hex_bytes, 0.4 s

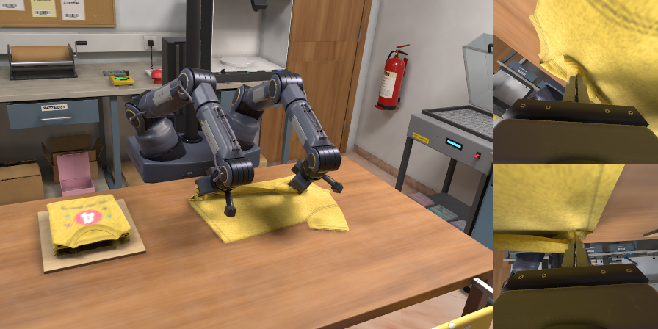R -82 628 1157, -41 62 67, -86 0 -52, 3. L 196 629 1234, -20 71 68, -60 47 -66, 3. Base. Camera 672, 3 42 91, 100 -7 0

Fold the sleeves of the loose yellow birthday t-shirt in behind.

7F67FD828800800800FFF7AE7E584E800800800FFF800800800
